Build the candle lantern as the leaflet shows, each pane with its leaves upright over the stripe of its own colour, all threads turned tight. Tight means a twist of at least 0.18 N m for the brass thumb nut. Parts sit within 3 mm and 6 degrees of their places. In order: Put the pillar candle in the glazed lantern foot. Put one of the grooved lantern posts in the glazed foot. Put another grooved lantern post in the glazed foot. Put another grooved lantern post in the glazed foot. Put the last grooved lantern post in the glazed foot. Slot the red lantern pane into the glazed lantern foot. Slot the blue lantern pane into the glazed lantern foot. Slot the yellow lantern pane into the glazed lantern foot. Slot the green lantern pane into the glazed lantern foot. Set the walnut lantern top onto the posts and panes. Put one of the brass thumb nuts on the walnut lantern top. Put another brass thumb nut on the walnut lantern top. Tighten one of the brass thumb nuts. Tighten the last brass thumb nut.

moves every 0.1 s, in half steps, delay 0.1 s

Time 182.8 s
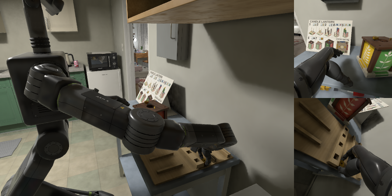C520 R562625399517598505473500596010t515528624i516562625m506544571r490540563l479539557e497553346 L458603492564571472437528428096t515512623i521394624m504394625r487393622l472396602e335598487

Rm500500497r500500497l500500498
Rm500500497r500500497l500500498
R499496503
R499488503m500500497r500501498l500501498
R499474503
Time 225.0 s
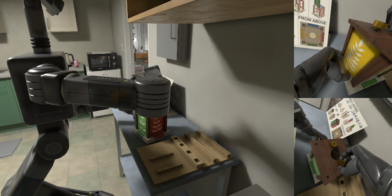C520 R510583456499600499537501593019t514530624i523565625m506563625r490541557l478541552e504532355 L494622480544564437418501443038t517490624i516417626m506456573r490460565l479461558e375605504

R497498502499604498500r499501499
R498498501501612497500t503508498r500502499
R499498503501620497500e506508604
R499496503501614497500t502507499i500497500m500497499r500501500e500492607
R499496503499590498500t500502500i500499500m500499500r500499500e497478589
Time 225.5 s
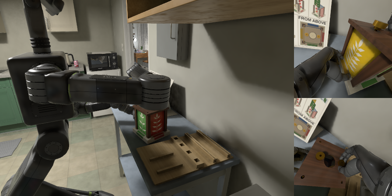C520 R510583456498600500597501526019t515530624i523564625m506562625r490543556l478542551e506534372 L494622480544564437418501443038t517490624i516417626m506456573r490460565l479461558e375605504

R499498503499552498500t500499500i500501500m500501500e496472555
R501498502499490498500i500502500m500501500
R500498500499434498500t500498500i500502500m500502500
R499498498502400499500t500498500i500503500m500502500
R501498497502388499500t500496500i500503500m500503500
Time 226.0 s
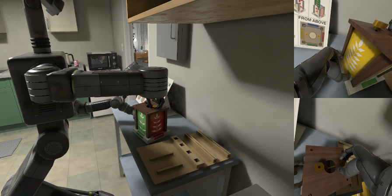C520 R510583456499600499600501506023t515528624i524566625m506565625r490542556l478542551e506530378 L494622480544564437418501443038t517490624i516417626m506456573r490460565l479461558e375605504

R501498497500388500500t500497500i500502500
R499498498500390500500i500501500m500504500r500499504l500499501
R500498500503398501500i500501500l501498505e489494440
R502498499503408501500t501499500l500498504
R503498501503414501500i500501500r500500502
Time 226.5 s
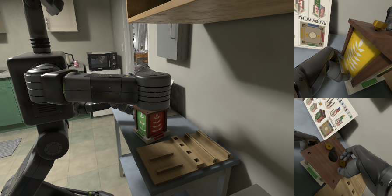C520 R509583456500600498553502585030t514525624i524569625m506569625r490541559l478541553e504529357 L493622480544564437418501443038t517490624i516417626m506456573r490460565l479461558e375605504

R503498501503418501500r500500502l500500502
R501498502503418501500
R501498502500414500500r500500502e504540528
R500500500500406500500r500500502l500500502e505556545
R500500500500398500500
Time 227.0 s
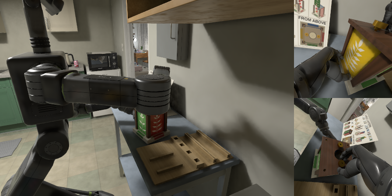C520 R510583456500600499482501598031t515524624i524570625m506570625r490541562l478540556e504533357 L493622480544564437418501443038t517489624i516417626m506456573r490460565l479461558e375605504

R500500500500390500500r500500502
R500498500500384500500t500501500i500499500m500498500r500499503l501499502
R498498501500380500500t500504500i500496500m500495500
R498498501500384500500e492484617
R500498500499406498500t500504500i500496500m500495500
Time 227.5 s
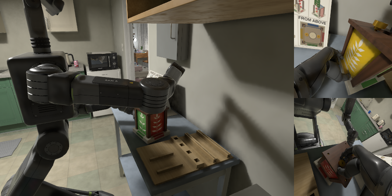C520 R510583456500600500409500541028t515525624i524569625m506568625r490540566l479539559e505540379 L494622480544564437418501443038t517490624i516417626m506456573r490460565l479461558e375605504

R502498499499432498500t500503500i500496500
R501498497497462499500t500501500i500499500m500499500
R501498497496484497500t500507498i499498499m500498498r500500498l500500498
Rt500512496i499496498m500495497r500500497
Rt500511497m500496498l501500497
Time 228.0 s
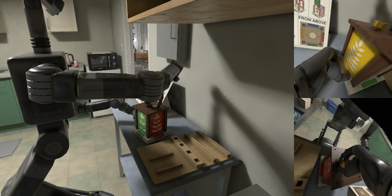C520 R510583456499600500401499489021t516528624i523564625m506563625r490540566l479539559e503537394 L494622480544564437418501443038t517490624i516417626m506456573r490460565l479461558e375605504

Rt500511497i500496499m500495498r500500497l501501497
R499498498502520499500t500513496i500495499m500494498r500500497
R499498498502562499500l500500498e513508442
R499498498500596500500t501515496i499494499m500493498r500500497l500500498
R499498498500612500500l500500498e511510388
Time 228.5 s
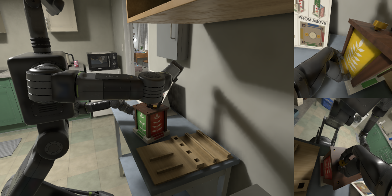C520 R510583456501600500400501507018t515530623i524563624m506563624r491540561l479540555e504538389 L494622480544564437418501443038t517490624i516417626m506456573r490460565l479461558e375605504

R499498498500616500500i499494498m500492497r500501497l500501498
R499498498502620499500t502513497m500493498l500501498
R499498498503614501500t502511497i499496498m500494498r499501498e493488401
R499498498503604501500t502510497i499497499r499501499l500501499
R500498500500596500500t502508498i499498500m500496499l500501499
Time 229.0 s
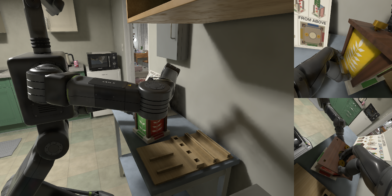C520 R510583456501600499445501583018t515530624i524562624m506563625r491541558l479541552e505538362 L494622480544564437418501443038t517490624i516417626m506456573r490460565l479461558e375605504

R498498501500590500500t502507498m500495498r500501499
R498498501502588499500r500501499e496490481
R500500500502588499500r500502499
R500498500500594500500t502507498m500496498
R498498501497598499500t502506499
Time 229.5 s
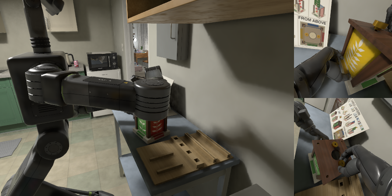C520 R510583456499600500531500595019t515530624i524563625m506563625r490542556l478542551e503534354 L494622480544564437418501443038t517490624i516417626m506456573r490460565l479461558e375605504

R498500501497606499500t502507499
R500500500499612498500m499494498e511504585
R500498500499618498500
R500498500497618499500t502506499m500495499e502502614
R500498500497596499500t501503499i500499499m500498499e496490596
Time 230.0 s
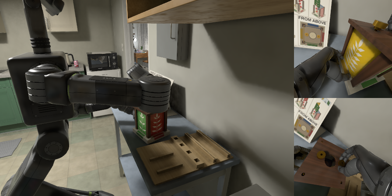C520 R510583456499600501595501532019t516530624i524563625m506564625r490543556l478542551e505536370 L493622480544564437418501443038t517490624i516417626m506456573r490460565l479461558e375605504

R500498500496566497500t499500500i500501500m501501500e495484569
R500500500496506497500t500499500m500501500
R502500499497444499500t500498500i500502500m500502500
R501500497498402501500t501497500i500503500m500502500e505486410
R500498496500390500500t500496500i500504500m500504500
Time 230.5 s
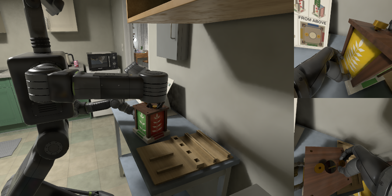C520 R509583456500600501600501494021t515529624i524564625m506566625r490543556l478542551e505534379 L493622480544564437418501443038t517490624i516417626m506456573r490460565l479461558e375605504

R500498496499388498500t500495500
R501498497500388500500t500497500i500502500m500503500e491492414
R502498499502394499500r500499502l500499501
R503498501502406499500i500501500
R503498501502412499500r500499504l500500502
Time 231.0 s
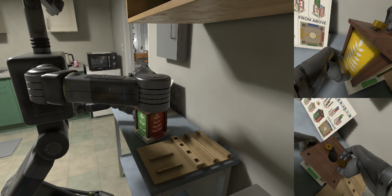C520 R509584456499600499555501583031t515524624i524569625m506570625r490543556l478541551e504531357 L493622480544564437418501443038t517489624i516417626m506456573r490460565l479461558e375605504

R504498500501414502500i500501500r500499504l500499503
R504498500501416502500r500499504
R501498502503414501500t500505500i500496500m500495500r500498506l501498506
R500500500502412499500i500496500r500499505
R500500500500422500500i500496500m500495500
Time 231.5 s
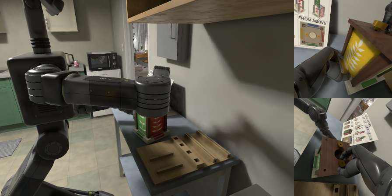C520 R510583456500600499491501600031t515524624i524570625m506570625r490541562l478540555e504534357 L493622480544564437418501443038t517490624i516417626m506456573r490460565l479461558e375605504

R500498500500438500500t499500500i500501500m500499500e506508543
R498500501500482500500t500505499i500498500m500498499
R500500500500542500500t501513497i499494499m500495498r500500497l500501498
R501498497500582500500t502518495i499491498m500492497l501500497
R497498499500590500500t502518495r500500497l501501497
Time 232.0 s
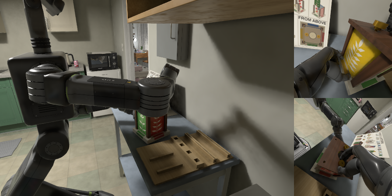C520 R510584456500600499456501590020t515529624i524564625m506563624r490540565l479539559e505536361 L494622480544564437418501443038t517490624i516417626m506456573r490460565l479461558e375605504

R498498501500586500500t503514496i499492498r500500497l501501498
R497498502502584499500t503512496i499493498r500500497l500500498
R498498501502586499500t504511497i499495499m499495499r500500497l500500498
R498498501500588500500t505509498i499496499r500500497l500500498
R498498501500596500500t505508498m500495499l500501498
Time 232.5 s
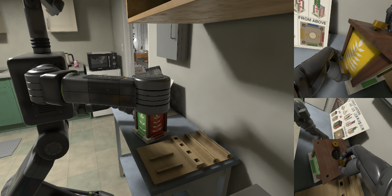C520 R510584456499600499530501595017t512531624i524563625m506563624r490540560l479540555e504530354 L494622480544564437418501443038t517490624i516417626m506456573r490460565l479461558e375605504

R499498503499602498500t506507499i499497499m500496499r500501497l500501498
R499498503499604498500t506506499m500497499
R499498503499606498500t507505499i499498499l500501499
R499498503499608498500t507505499r499502500e503502604
R500498500497602499500t502503499i500499500m500498499r500501500
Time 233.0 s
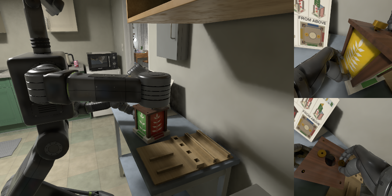C520 R510583456499600501592501538019t515530624i524563625m506564625r490541557l478541552e506532369 L493622480544564437418501443038t517490624i516417626m506456573r490460565l479461558e375605504

R500498500497578499500t498501500i500499500m500499500r500499500e495492576
R500498500497550499500t498500500i500501500m500501500l500499500e495482549
R502498499499524498500t498499500i500502500m500502500r500499500
Rt499499500i500503500m500502500
Rt500498500i500503500m500503500
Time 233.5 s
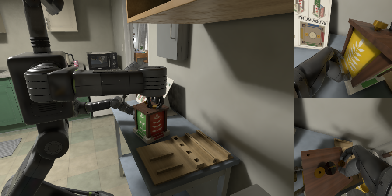C520 R510583456500600500598500480022t512528624i524565625m506565625r490541557l478541552e505530385 L494622480544564437418501443038t517490624i516417626m506456573r490460565l479461558e375604504

Rt501495500i500504500m500505500r500500502l501500502
Rt502496500m500504500r500498503
Rr500499505l501499505
R499500498500488500500l500499503
R500500500500462500500t501500500i500501500
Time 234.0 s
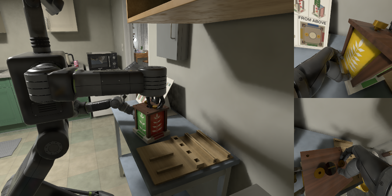C520 R510583456500600500598500480032t514523624i524569625m506570625r490539560l479540554e505530385 L493622480544564437418501443038t517490624i516417626m506456573r490460565l479461558e375604504

R500498500500432500500r500500502l500500502e506486444
R499498498501406502500r500500502
R499498498501390502500r500500502
R498498497500382500500r500500502l500500502e493494401
R499500498500384500500
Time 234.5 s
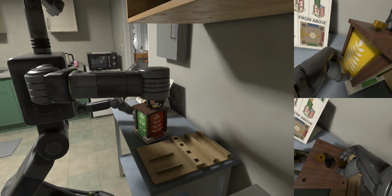C520 R509583456499600500595501531032t515523624i524570625m506570625r490540564l479539558e506528369 L493622480544564437418501443038t517490624i516417626m506456573r490460565l479461558e375605504

R499498498503392501500r500501501
R500498500503406501500t500504500i500497500m500496500e492486457
R500498500503426501500t500510500i500492500m500491500
R503498501503448501500t500509500i500492500
R502498499503472501500t501512497i499495499m500495498r500500499l501500499
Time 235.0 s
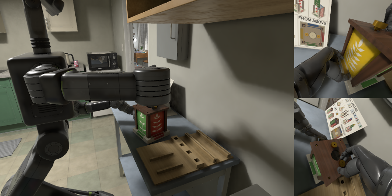C520 R509583456500600499527501596025t515527625i524567625m506566625r490540566l478539559e504526355 L493622480544564437418501443038t517490624i516417626m506456573r490460565l479461558e375605504

Rt502520493i499494498m500492496r500500497l501500497
Rt501525490i498491497m499489495
R499498503500506500500t500520492i499492497m499490495r500500497
R499498503500524500500t500522492i499491497m499489495r500500497l500500498
R502498503500544500500t500522491l500500498
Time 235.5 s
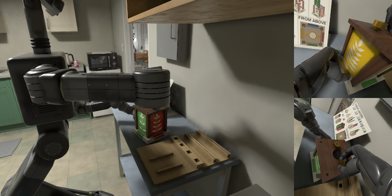C520 R509583456500600500516500599016t516532624i523563624m506564625r491540563l479539557e504527354 L493622480544564437418501443038t517489624i516417626m506456573r490460565l479461558e375605504

R501498502500566500500t501519493i499494498m500490496r500500497l500501498e503484517
R504498503500580500500t503522491i499493498m500488495r499500497l500501498
R504498503500588500500l500501498
R505498502500588500500t506522492r500501498l500501498
R505498502499586498500t508522492l500501498
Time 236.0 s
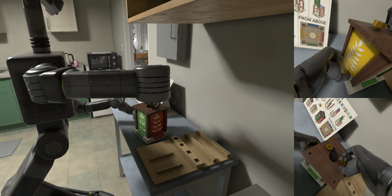C520 R509584456499600500566501575016t511532623i524560624m506565625r490540558l479541553e505525360 L493622480544564437418501443038t517489624i516417626m506456573r490460565l479461558e375605504

R504498500497580499500e506496572
R504496500497564499500t510522492i498495498r500501499
R505496497500546500500t508516495i498496498m500491496
R505496497500528500500t504504499i499499500m500497499
Rt502499500i500501500m499500500r500499501
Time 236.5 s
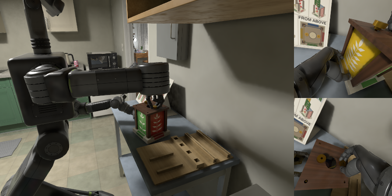C520 R509584457500600500597500525015t508532623i524559624m506565625r490542557l478542551e506525374 L493622480544564437418501443038t517489624i516417626m506456573r490460565l479461558e375606504

Rt503499500i500502500m499501500
Rt503499500i500503500m500502500
Rt502499500i500503500m500503500
Rt502495500i500506501m500505500r500500502l500499501
Rt505494501i500506501m500503500l500499504
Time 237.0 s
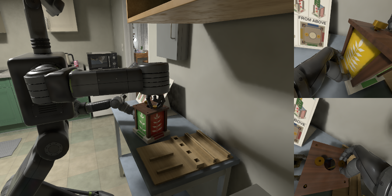C520 R510583456500600500598500519022t509528623i524563624m506568625r491541557l478542551e506525375 L493622480544564437418501443038t517490624i516417626m506456573r490460565l479461558e375605504

Rt505495501r499501504l500499503
Rt504498501i499502501r500500504l501499505
R499500498500494500500i499502500l501499504
R499500498500476500500t501501500r500500502l501499504
R501500497500454500500i500501500r500500502l500500502
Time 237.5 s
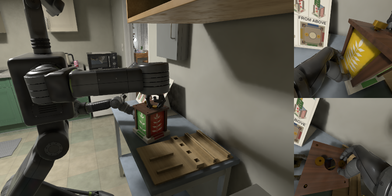C520 R509583456500600500598500521033t515523624i524570625m506571625r490541563l479540557e506525375 L493622480544564437418501443038t517490624i516417626m506456573r490460565l479461558e375606504

R503500496500432500500l500500501e496494436
R501500497500418500500r500500502l500500501
R499498498500412500500
R499500498501412502500
R499498498501418502500
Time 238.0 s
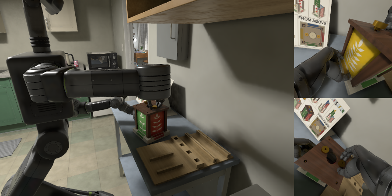C520 R509583456500600499570501571032t515523624i524571625m506571625r490541565l479539560e505525361 L493622480544564437418501443038t517490624i516417626m506456573r490460565l479461558e374604504

R500498500503426501500t500503500i500497500m500497500
R501498502503440501500t500509500i500491500m500492500
R501498502502458499500t500501500i500498500m501500500e499496494
R500498500502478499500t501508498i499496499m500497499r500500499l500500499
R500498500500492500500t502517495i499493498m500493497r500500497l500500497
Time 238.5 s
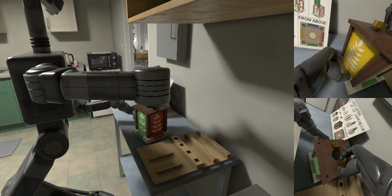C520 R509583456500600500519500598022t515528624i524565625m506566625r490541565l479539560e504525355 L493622480544564437418501443038t517490624i516417626m506456573r490460565l479461558e374604504

Rt503527490i498487496m499486495l501500497
R501498502500504500500t502525491r500500497
R499498503500520500500r500500497l501501498
R499498503500542500500l500500498
R501498502500566500500r500500497l500500498e503516510
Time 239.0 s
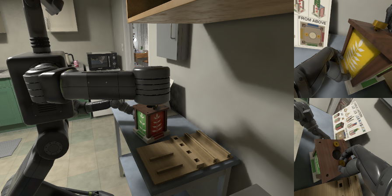C520 R509583456500600500518500598017t515531623i523563625m506563624r490541562l479539557e504525355 L493622480544564437418501443038t517490624i516417626m506456573r490460565l479461558e375604504

R503498501500582500500t505524491l500500498
R503498501500588500500t508524491m500490496r499501497l500501498
R503498501500588500500
R503498501500586500500t512524492l500501498
R501498502499580498500t515524492m499489496r500501498e506496572
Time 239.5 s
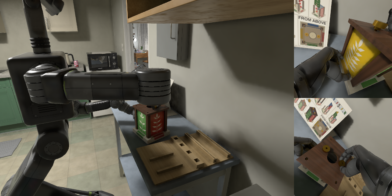C520 R509583456499600500577501564016t507532623i523562624m506564624r490541558l479540553e505528362 L493622480544564437418501443038t517490624i516417626m506456573r490460565l479461558e375605504

R501498502499566498500
R502498499497548499500t516524491i498490497r500501499l500501499
R503498498498526501500
hold
hold
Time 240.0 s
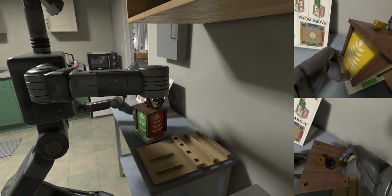C520 R509583456500600500598500521016t511532623i524561624m505564625r490542556l478542551e506528375 L493622480544564437418501443038t517490624i516417626m506456573r490460565l479461558e375605504

R503500498t512522492i498492497m500490495r500501500
Rt507511497i498496499m500495498
Rt499500500i500501500m500500501r500499500
Rt500499500m500501500r500499500
R503500496t501499500i500502500m500502500
R501500497t502499500i500502500m500503500
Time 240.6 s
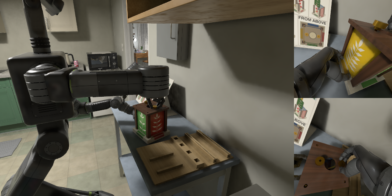C520 R510583456500600500598500520020t509529624i525562625m505565625r490542556l478542551e506528375 L493622480544564437418501443038t517490624i516417626m506456573r490460565l479461558e375605504

Rt501498500i500503500m500504500
Rt503494500i500506500m500504500r500499502l500500502
Rt504494500i499505500r500499506l501498505
Rt503496500m501501500r500499505l500499503
Rt502499500i499502500l501498505
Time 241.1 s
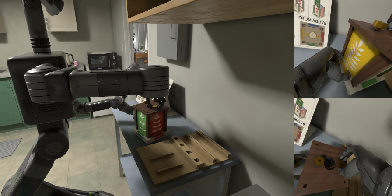C520 R510583456500600500598500520031t513523624i524569625m505570625r490541560l478541554e506528375 L493622480544564437418501443038t517490624i516417626m506456573r490460565l479461558e375605504

R500480500r500500502
R500452500500496500500r500500502
R498444501500486500500r500500502l500500502
R496458505500470500500r500500502
R493478508500450500500r500500502e499488462
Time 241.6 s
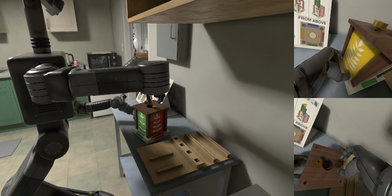C520 R509575457500600500596500526032t515523624i524570625m506570625r490541564l479539559e506524374 L493622480544564437418501443038t517490624i516417626m506456573r490460565l479461558e375605504

R491490512500430500500r500500502e498496451
R490498515500412500500e497504445
R486500517501400502500e495510450
R487500518501398502500e496512461
R489498518503404501500e497502479
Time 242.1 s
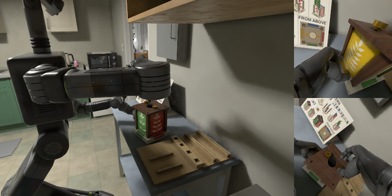C520 R506574460499600498556502583032t515523624i524570625m506570625r490541566l478539559e505524363 L493622480544564437418501443038t517490624i516417626m506456573r490460565l479461558e375605504

R489500518503408501500e500506496
R491496517503410501500
R489498518501408502500e504522528
R489502518500406500500e506524552
R487500518502402499500e505528571
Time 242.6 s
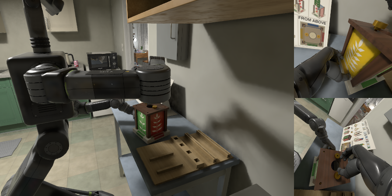C520 R504574464500600499479501598032t515523624i524570625m506570625r490541566l478539559e505527364 L493622480544564437418501443038t517490624i516417626m506456573r490460565l479461558e375605504

R486500519502398499500e501526584
R486498519500394500500e495516601
R486498519500392500500e488506619
R486500519500396500500e479498619
R489504518500408500500
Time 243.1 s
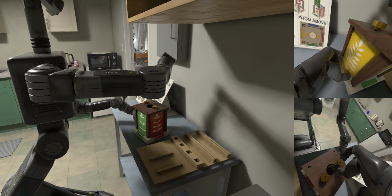C520 R501574469500600500414500551032t515523624i524570625m506570625r490541566l478539559e505531386 L494622480544564437418501443038t517490624i516417626m506456573r490460565l479461558e375605504

R490512515500422500500
R493516508499444498500
R495518503499462498500
R499512498499480498500
hold
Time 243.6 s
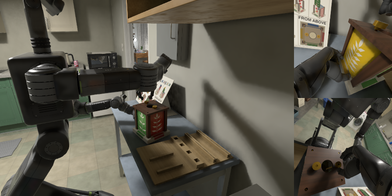C520 R498577473499600500400500490032t515523624i524570625m506570625r490541566l478539559e499532406 L494622480544564437418501443038t517490624i516417626m506456573r490460565l479461558e375605504

hold
hold
R500498500
hold
R499502498
R499510498
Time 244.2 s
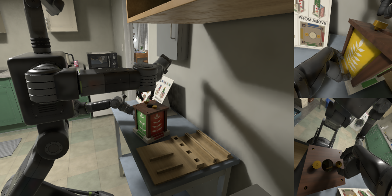C520 R498577473500600500401500489032t515523624i524570625m506570625r490541566l478539559e498532408 L494622480544564437418501443038t517490624i516417626m506456573r490460565l479461558e375605504

R501520497
R501522497
R501520497
hold
hold
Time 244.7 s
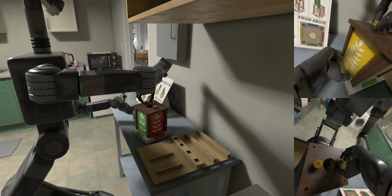C520 R498582472500600500401500489032t515523624i524570625m506570625r490541566l478539559e498535408 L494622480544564437418501443038t517490624i516417626m506456573r490460565l479461558e375605504

Ri500501500
Rt500504500i500497500m500496500
hold
Rm500496500
Rt500503500i500497500m500496500
hold
